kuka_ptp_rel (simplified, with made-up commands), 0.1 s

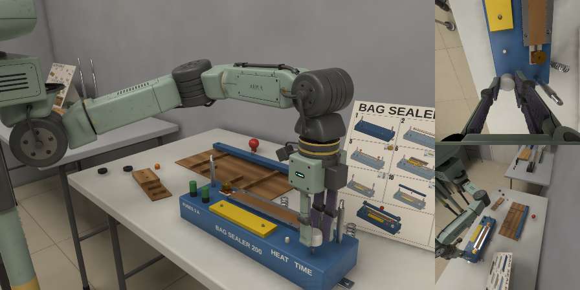R joints 22 104 89 81 -104 -93 -6, 489 -521 110, 0 0 -100, 99 -13 0, 27. Torso joints 604. Base. Camera 17 -796 462, 64 69 -33, 73 -69 -4

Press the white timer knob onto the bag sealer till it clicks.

PTP_REL {A1 0.07, A2 0.02, A3 0.02, A4 -0.06, A5 -0.04, A6 -0.09, A7 0.00}
GRIP(17.6)
